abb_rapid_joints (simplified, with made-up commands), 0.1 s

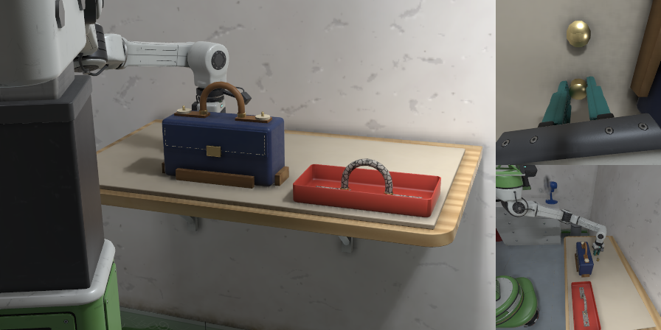R joints -13 66 88 61 -68 -80 -126, 855 -227 26, 0 0 -100, -97 24 0, 27. Torso joints 430. Base. Camera -962 -239 595, 95 -4 -32, -5 -100 -3
MoveAbsJ [-12.8,65.7,87.7,60.9,-67.6,-80.1,-125.8], v10, fine, tool0;
g_MoveTo 26.6;
Set_torso [430.1];
Set_base [0.0,0.0,0.0];

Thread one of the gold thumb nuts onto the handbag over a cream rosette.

g_MoveTo 0.1;
